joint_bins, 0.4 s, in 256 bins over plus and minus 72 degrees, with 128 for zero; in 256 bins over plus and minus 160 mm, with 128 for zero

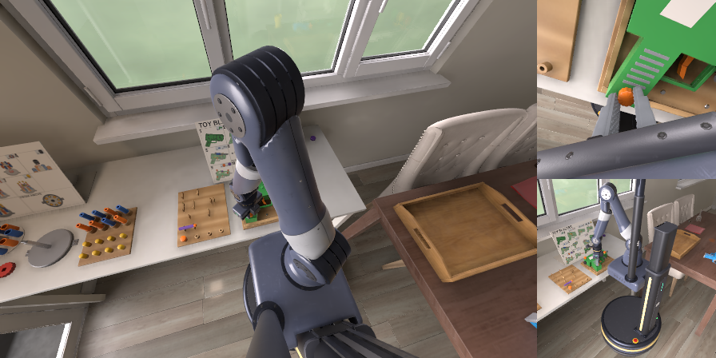R joints -33 35 125 -1 19 -3, 287 149 826, 1 0 -100, 60 -80 1, 21. Torso joints 507. Base. Head -13 58. Camera 8 139 1519, 52 -12 -85, -23 -97 0

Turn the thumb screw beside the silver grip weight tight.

128 128 128 129 127 218 28 128 128 128 128 128 128
